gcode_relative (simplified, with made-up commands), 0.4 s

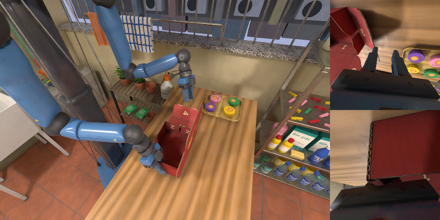R 483 -142 924, 52 -3 -85, -1 100 -4, 16. L 471 236 1027, 30 -30 -91, 31 93 -21, 36. Base. Camera 631 -379 1574, -32 63 -71, 91 41 -5

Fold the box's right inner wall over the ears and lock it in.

T1 G91 G1 X0.0 Y0.0 Z0.0 A0.0 B0.0 C0.0 S16.3
T2 G91 G1 X1.3 Y-13.4 Z-59.9 A-13.1 B14.2 C10.7 S36.0
